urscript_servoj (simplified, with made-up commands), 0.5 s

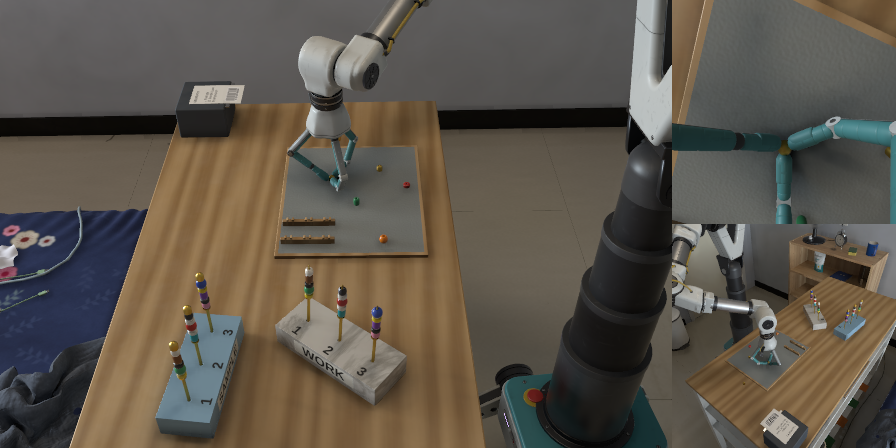R joints 55 60 -87 106 65 -69 -115, 486 -339 789, -1 0 -100, -97 26 1, 9, tips 0 -10 168, 10 5 168, -10 6 168. Torso joints 459. Base. Camera 552 836 1729, -4 -75 -66, -100 9 -4
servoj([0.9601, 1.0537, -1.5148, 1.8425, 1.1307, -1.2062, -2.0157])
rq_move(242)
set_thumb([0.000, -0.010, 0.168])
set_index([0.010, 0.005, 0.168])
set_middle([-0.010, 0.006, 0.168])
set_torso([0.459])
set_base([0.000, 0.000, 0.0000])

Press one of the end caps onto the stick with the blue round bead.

servoj([0.9848, 1.0465, -1.5028, 1.9096, 1.1324, -1.2642, -1.9566])
rq_move(255)
set_thumb([0.000, -0.007, 0.165])
set_index([0.006, 0.003, 0.165])
set_middle([-0.006, 0.004, 0.165])
